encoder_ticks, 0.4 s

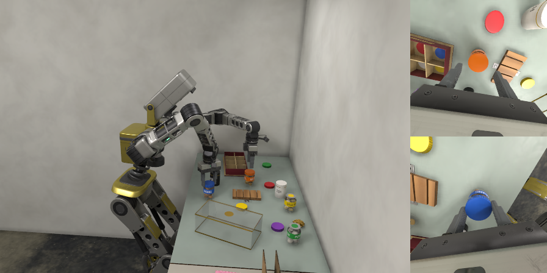R joints 131 -6 -131 112 127 -41 133, 317 19 84, 1 0 -100, -75 -66 0, 55. L joints 90 42 -85 87 89 -94 -118, 502 217 134, 0 0 -100, 29 -96 0, 72. Torso joints 316. Base. Camera 680 -1537 938, -23 91 -35, 97 25 2
3537,1978,553,3321,3491,1580,3566,55,3069,2523,1077,3035,3066,973,701,72,316,0,0,2048

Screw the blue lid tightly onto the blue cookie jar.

3540,1986,557,3326,3488,1574,3556,45,3070,2523,1077,3035,3067,972,701,72,316,0,0,2048
